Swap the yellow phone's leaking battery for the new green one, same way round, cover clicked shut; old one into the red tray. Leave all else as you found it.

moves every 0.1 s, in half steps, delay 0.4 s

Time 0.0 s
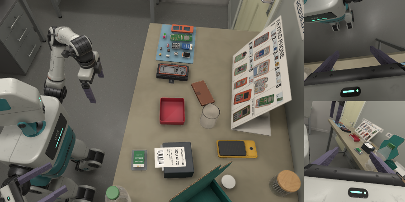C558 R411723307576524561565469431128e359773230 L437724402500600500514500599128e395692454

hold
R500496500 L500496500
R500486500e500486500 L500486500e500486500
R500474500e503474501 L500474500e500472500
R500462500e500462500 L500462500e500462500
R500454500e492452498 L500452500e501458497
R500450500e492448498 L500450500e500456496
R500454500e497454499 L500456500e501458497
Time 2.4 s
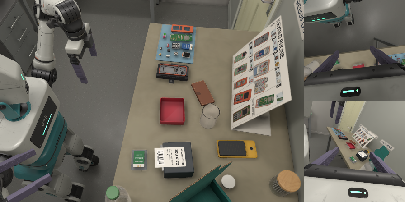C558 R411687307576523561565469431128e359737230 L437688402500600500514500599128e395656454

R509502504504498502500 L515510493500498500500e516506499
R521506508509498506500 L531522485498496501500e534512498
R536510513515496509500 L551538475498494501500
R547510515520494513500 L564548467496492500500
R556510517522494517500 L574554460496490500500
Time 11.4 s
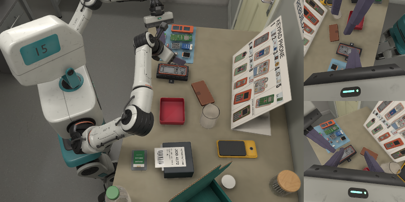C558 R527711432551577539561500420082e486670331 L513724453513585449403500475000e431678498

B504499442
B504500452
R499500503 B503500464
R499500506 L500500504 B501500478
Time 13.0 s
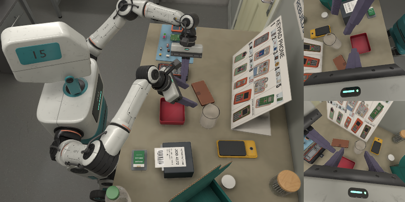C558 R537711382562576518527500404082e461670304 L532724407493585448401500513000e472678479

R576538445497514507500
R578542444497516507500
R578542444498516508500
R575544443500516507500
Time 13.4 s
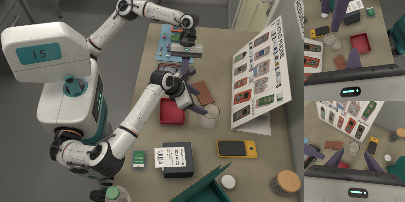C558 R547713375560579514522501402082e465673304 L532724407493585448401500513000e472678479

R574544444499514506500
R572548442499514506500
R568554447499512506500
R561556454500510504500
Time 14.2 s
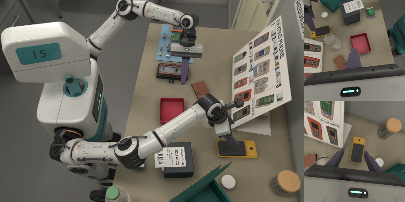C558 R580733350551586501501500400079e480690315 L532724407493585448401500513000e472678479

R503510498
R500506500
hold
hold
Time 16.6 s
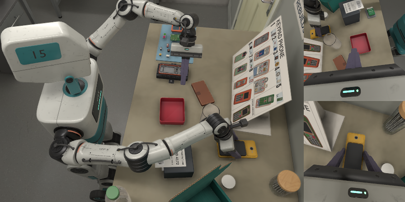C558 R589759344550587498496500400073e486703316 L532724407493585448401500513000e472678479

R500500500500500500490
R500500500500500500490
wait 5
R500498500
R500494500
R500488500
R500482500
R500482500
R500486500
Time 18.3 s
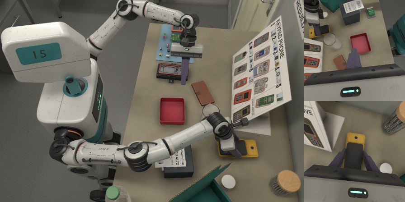C558 R589756343550587498496500400066e486702317 L532724407493585448401500513000e472678479

hold
hold
R497482502
R492460503
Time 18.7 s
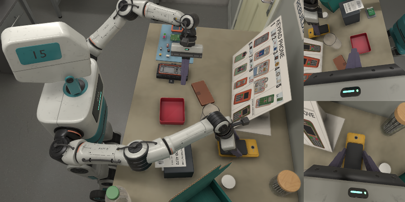C558 R589755343550587498496500400066e486702317 L532724407493585448401500513000e472678479

R484434505
R475418506
R460412511e477444493
R446414515
R430426520
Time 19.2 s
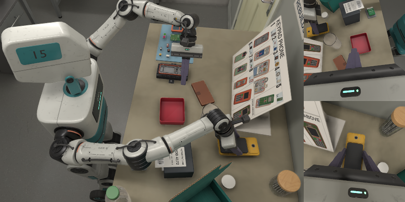C558 R588749344550587498496500400066e485700317 L532724407493585448401500513000e472678479

R417442526
R408460530
R403476530
R399490528
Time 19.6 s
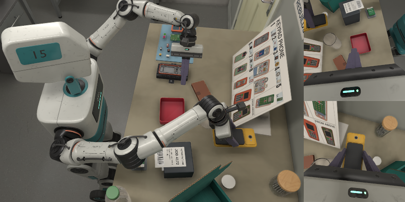C558 R578730347550587498496500400066e480689315 L532724407493585448401500513000e472678479

R397498525
R395506521e456474464
R396514518e458478467 L499500498
R395522514e461486468 L494508487500502500500
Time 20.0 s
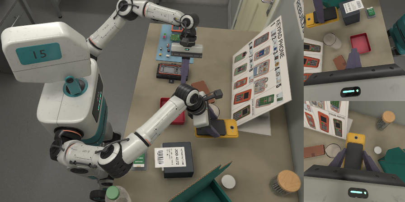C558 R558723353550586498496500400066e470679305 L532724407493585448401500513000e472678479

R398528510e464490469 L490516473500504500500
R401536508e467494471 L485528453500508500500
R404546506e475498476 L480536435500512500500
R416562506e483502480 L475544423500514500500
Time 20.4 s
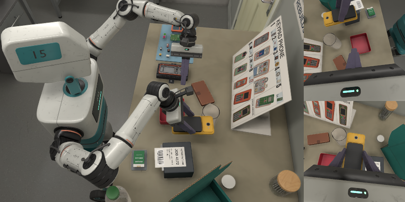C558 R535725357550586498496500400066e461673297 L532724406493585448401500513000e472678479

R429576504e493504488 L473546420497514499500
R447584503e507508496 L473548420497514499500
R466584502e518512503 L473546420498514501500
R482570502e520512506 L472546418498514501500
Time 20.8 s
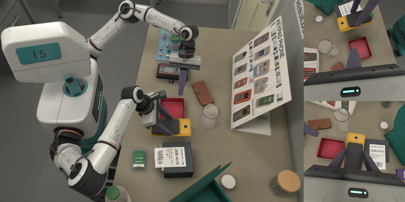C558 R513734359550586498496500400066e453672290 L528731395489585448402500521000e475679475

R492550503e518510505 L472546418500512500500
R498530501e512506504 L474540424499510498500
R498520501 L477534434497508499500
R498512501 L483526451498506501500
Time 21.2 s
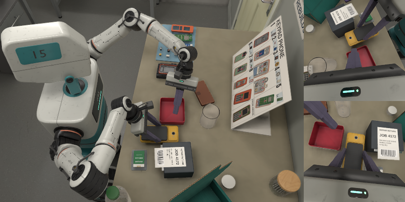C558 R503752359550587498496500400066e454673289 L522741377483584449405500531000e479682465

R500506500 L490516469500504500500
R500504500 L496506486
hold
hold
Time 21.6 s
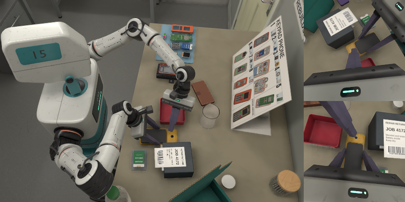C558 R503758359549587498496500400066e457675291 L517749362480584450407500538000e483686454

hold
L500500500
L500506500
L500518500
L501526502500502500500
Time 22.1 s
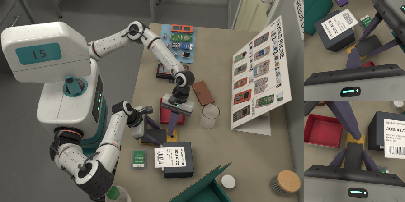C558 R503759359550587498496500400066e458675291 L516751358479584450408500539000e484687450

L501528502
L500528500
L500528500
L500524500
L501532502
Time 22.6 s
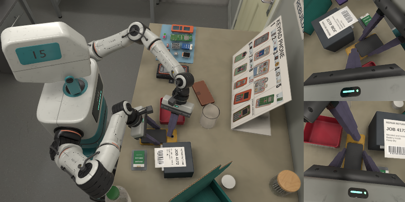C558 R503759359550587498496500400066e458675291 L516754358478584451408500540000e485688451

L501536502
hold
hold
R500502500 L500542500
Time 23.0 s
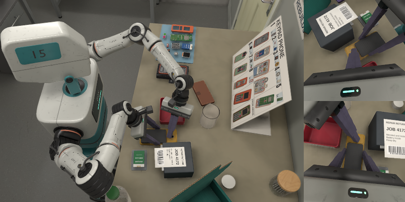C558 R503759359550587498496500400066e458675291 L516758358479584450408501540000e486690451

R500500500 L500548500
R500496500
R500490500
R500484500
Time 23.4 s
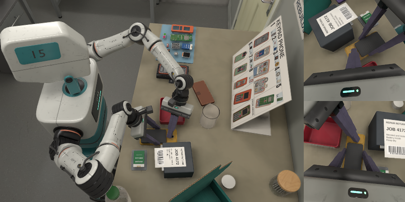C558 R503759359550587498496500400066e458675291 L516758358478583449408501540000e486691452

R500476500
R500472500500498500500
R501506497500500500500 L502502499500500500510
L503502498501500502505
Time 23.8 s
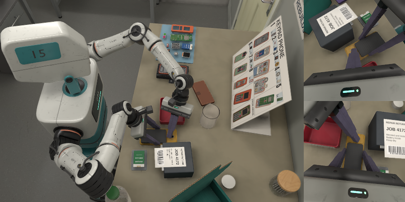C558 R503758359550587498496500400066e458675290 L516758358478583448408501540000e486691452

L504502495
hold
hold
hold
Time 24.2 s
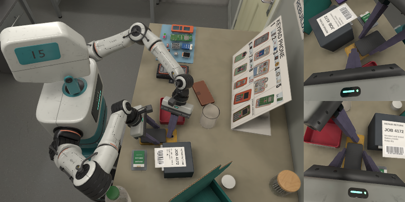C558 R503758359549587498496500400066e457675290 L516757358478582448408501540000e486691453

L500502500
R502498499
R500494500
R500488500
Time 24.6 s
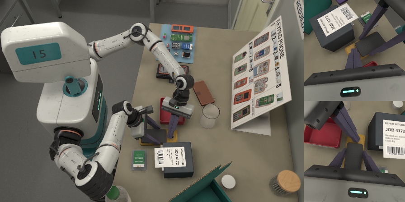C558 R503758359549587498496500400066e457676290 L516757358478582448408500540000e486691452

R500486500
R500486500
R501488502
hold
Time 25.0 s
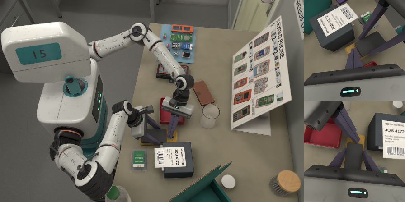C558 R503757359549587498496500400066e457676290 L516757358478582448408500540000e486691452

hold
R502500499
hold
R498498501
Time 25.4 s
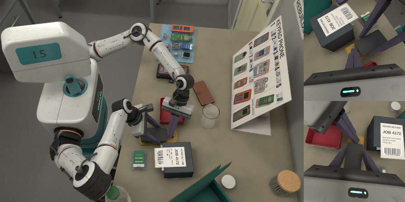C558 R503754359549587498496500400066e456675289 L516757358478582448408500540000e486691452

R492490510
R487482525500496500500
R484474550498488501500
R481468576499480503500e508474547
R484468595501472502500e514476555
R488474605502466499500e522486557
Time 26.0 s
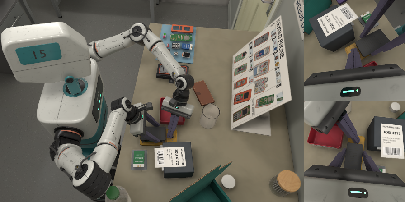C558 R502752361549587499497500400066e456674290 L516757358478583448408500540000e486691452

R492488607502464499500e528496560
R495500605500464500500e533502560
R498512605500466500500e536508565
R497524604503468501500e535514567
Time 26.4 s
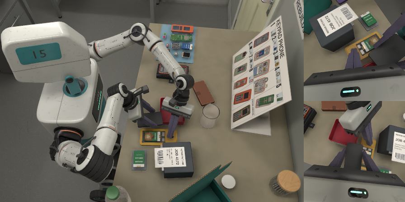C558 R498746378548587506514500401066e458669300 L516757358478582448408500540000e486691452

R497534596503472501500
R498544584502476499500
R500552557502486499500
R502552529
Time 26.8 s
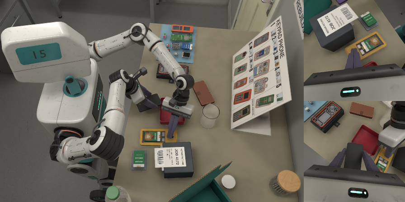C558 R497747402545588518539499408066e465669315 L516757358478582448408500540000e486691452

R502540511
R498528501
R501516497
hold
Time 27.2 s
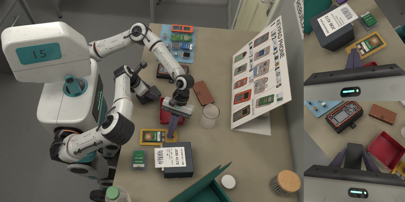C558 R497757417542588525552500414066e471673329 L516757358478582448408500540000e486691452

hold
R500508496
R500506496498500501511
hold
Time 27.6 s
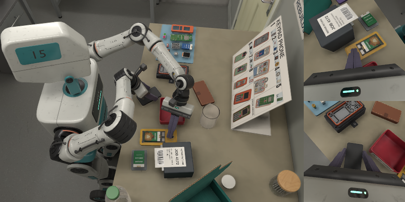C558 R497760418542587526552500414066e473675331 L516757358478583448408500540000e486691452

hold
hold
hold
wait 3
R497488499
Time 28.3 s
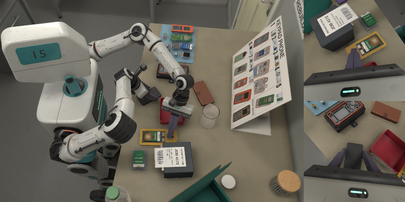C558 R497760418543587525551500414076e473675331 L516757358478582448408500540000e486691452

R496470490498500501480
R500454460498508501500
R497452428500514500500
R497462405501524502500e463474426
R497472393499532503500
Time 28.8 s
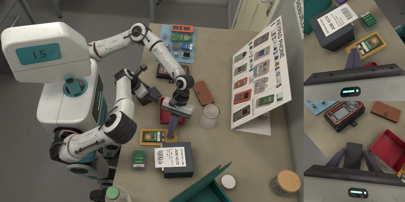C558 R496760418542587525552500414077e473675330 L516757358478582448408500540000e486691452

R503480392498538504500 L499496498
R510484392497540502500 L497492499
R519488391497538502500 L486492500
R522494392498536504500 L475494502
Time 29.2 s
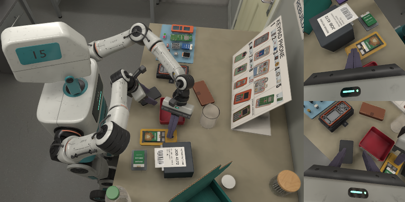C558 R496750404544587521542501409057e467671318 L516757358478582448408500540000e486691452

R520508397499532503500e473512442 L472498501
R516520409498524501500e474514448 L475502502
R510522437497514499500 L483508503
R506520461 L494514502
